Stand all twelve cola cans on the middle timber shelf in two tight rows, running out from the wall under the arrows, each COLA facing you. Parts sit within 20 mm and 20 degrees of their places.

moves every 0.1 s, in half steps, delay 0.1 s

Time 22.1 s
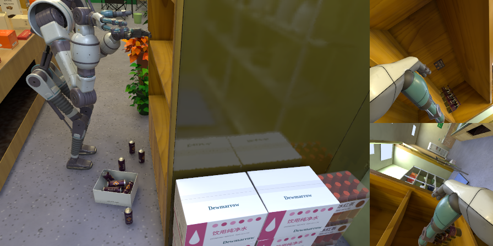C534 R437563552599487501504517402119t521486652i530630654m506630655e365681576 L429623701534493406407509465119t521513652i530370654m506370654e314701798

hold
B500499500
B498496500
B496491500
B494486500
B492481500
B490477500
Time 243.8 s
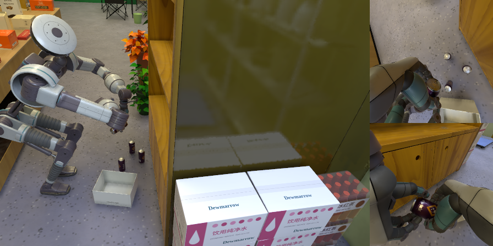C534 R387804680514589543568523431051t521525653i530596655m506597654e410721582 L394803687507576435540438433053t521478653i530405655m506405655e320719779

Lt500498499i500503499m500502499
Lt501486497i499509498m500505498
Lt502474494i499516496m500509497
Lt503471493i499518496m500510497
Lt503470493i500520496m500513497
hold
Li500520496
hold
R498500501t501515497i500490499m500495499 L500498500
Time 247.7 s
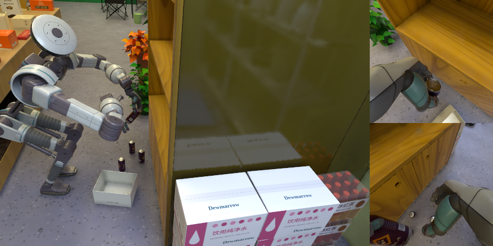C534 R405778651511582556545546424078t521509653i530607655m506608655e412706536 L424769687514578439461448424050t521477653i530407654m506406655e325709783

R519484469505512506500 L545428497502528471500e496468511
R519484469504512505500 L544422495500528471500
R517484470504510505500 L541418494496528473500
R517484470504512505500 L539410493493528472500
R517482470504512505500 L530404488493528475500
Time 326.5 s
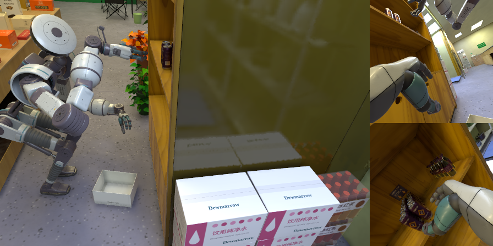C534 R441617605560523576576511436072t522512653i530604655m506604655e386658482 L404794655529559424455578544077t521491654i530393655m505393655e269776720

R497496499500500500500
hold
hold
hold
hold
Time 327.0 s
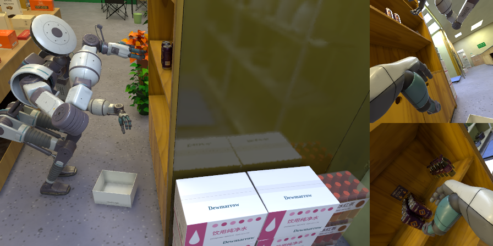C534 R440616605560523577576511436072t522512653i530604655m506604655e385657482 L404794655529559424455578544077t521491654i530393655m505393655e269776720

hold
hold
hold
hold
hold
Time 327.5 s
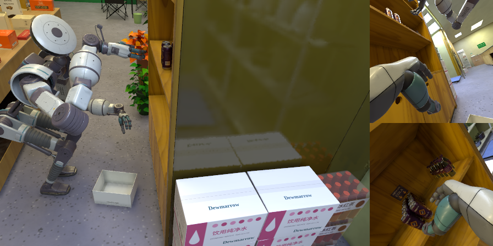C534 R440616605560523577576511436072t522512653i530604655m506604655e385657482 L404794655529559424455578544077t521491654i530393655m505393655e269776720

done
